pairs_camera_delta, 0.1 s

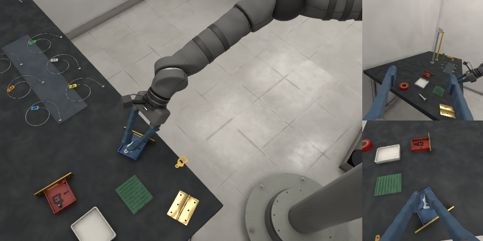R -150 68 820, -50 74 45, -66 -66 36, 11. L 68 296 437, -93 -28 23, 36 -81 46, 124. Camera 799, 0 -49 -87

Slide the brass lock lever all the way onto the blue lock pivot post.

R: position x=+49 y=+2 z=-16 rotation rx=-0.7 ry=-0.6 rz=+0.3 grip=+24 | L: position x=+0 y=+0 z=+0
